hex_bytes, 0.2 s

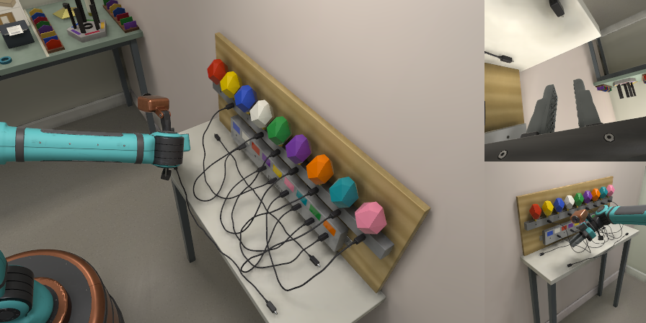R -215 803 852, -12 61 79, -99 1 -15, 22. Camera 1761, 0 72 69, 100 0 0

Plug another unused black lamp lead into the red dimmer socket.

93481A8E56C37C5717CBD
